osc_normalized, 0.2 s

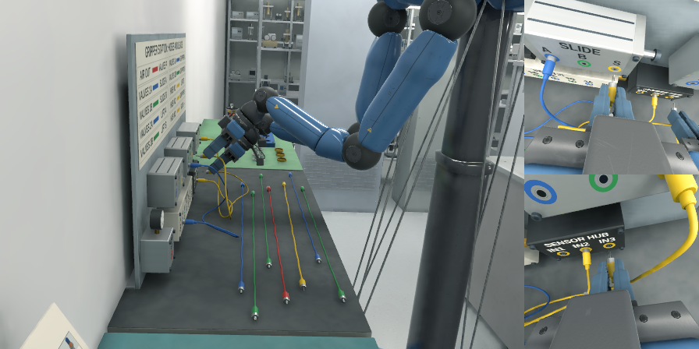R 592 -248 89, 71 0 -71, 0 -100 0, 11. L 596 -78 188, 70 0 -71, 0 -100 0, 11. Base. Camera 509 1245 529, -5 -96 -29, -100 4 5

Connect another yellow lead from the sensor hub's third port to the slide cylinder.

[0.043, 0.000, -0.080, 0.000, 0.000, 0.000, 1.00, 0.020, 0.000, -0.001, 0.000, 0.000, 0.000, 1.00, 0.000, 0.000, 0.000]
